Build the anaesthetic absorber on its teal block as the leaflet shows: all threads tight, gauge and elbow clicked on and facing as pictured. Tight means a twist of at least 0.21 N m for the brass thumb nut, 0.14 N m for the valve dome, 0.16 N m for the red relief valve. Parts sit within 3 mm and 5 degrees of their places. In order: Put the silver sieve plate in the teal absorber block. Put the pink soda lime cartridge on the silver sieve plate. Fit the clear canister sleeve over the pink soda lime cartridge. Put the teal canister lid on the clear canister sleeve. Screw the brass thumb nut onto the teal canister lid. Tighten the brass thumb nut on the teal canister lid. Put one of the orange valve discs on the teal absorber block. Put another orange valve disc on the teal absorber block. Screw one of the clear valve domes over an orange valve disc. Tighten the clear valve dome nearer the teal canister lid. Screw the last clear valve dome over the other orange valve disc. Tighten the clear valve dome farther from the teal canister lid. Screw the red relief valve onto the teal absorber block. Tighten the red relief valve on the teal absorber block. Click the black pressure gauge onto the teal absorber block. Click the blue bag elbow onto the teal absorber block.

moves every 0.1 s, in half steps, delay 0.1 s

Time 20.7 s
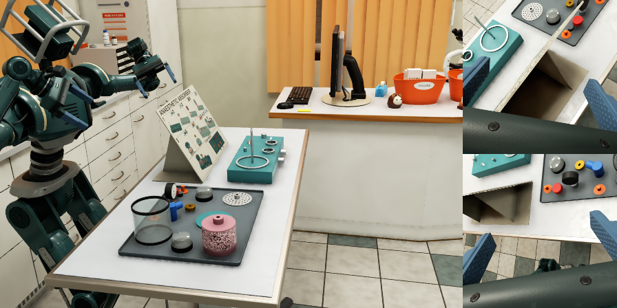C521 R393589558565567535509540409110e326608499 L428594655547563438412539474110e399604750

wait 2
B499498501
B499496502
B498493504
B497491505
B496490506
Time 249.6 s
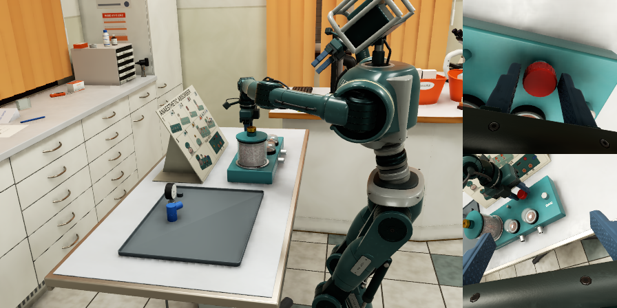C521 R577589701426567495530540587110e643618732 L508652676500600500491500600045e525590603

L500500500500396500500
L500500500500398500500
L500500500500398500500
L500500500498396499500
L501500498497396500500
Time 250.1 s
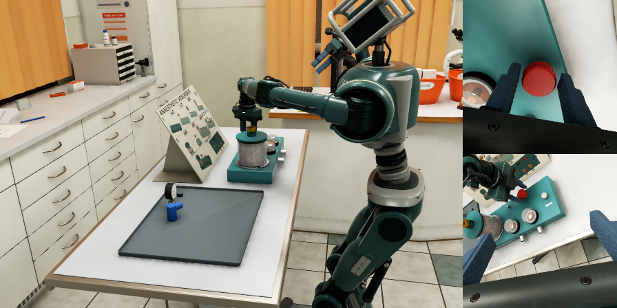C521 R577589701426567495530540587110e643618732 L508652676500600500412500548045e525590603

L500500500499404502500
L500500500500440500500
hold
hold
L500500500500500500460
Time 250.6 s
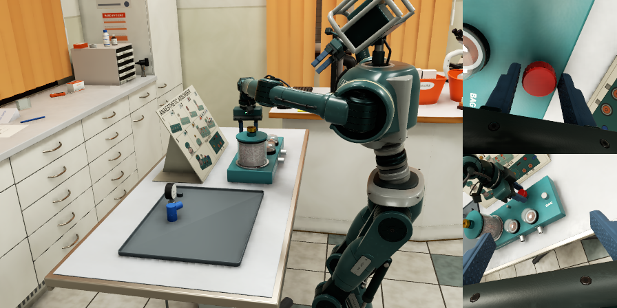C521 R577589701426567495530540587110e643618732 L508652676500600500401500514044e525589603

L500500500500500500460
L500500500500500500461
hold
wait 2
L500500500500546500500
L500500500500590500500
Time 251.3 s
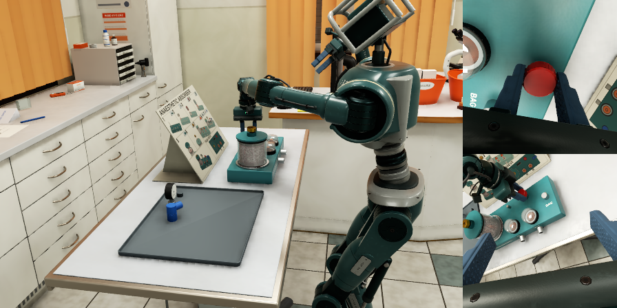C521 R577589701426567495530540587110e643618732 L508652676500600500404500527034e525589603

L500500500500606500500
L500500500501606498500
L500500500501608498500
L500500500501608498500
L500500500501606498500
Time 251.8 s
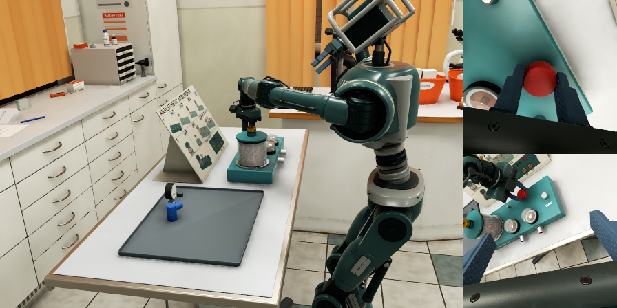C521 R577589701426567495530540587110e643618732 L508652676500600500462500593034e525590603

L500500500501606498500
L500500500501608498500
L500500500500608497500
L500500500500608497500
L500500500501608498500
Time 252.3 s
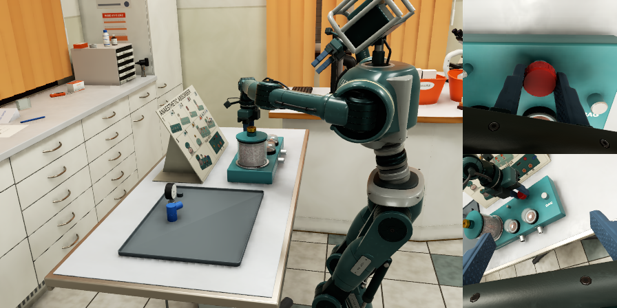C521 R577589701426567495530540587110e643618732 L508652676499600500559501581034e524592603

L498500499501606498500
L500500500500606497500
L500500500500606497500
L500500500501606498500
L498500499501594498500
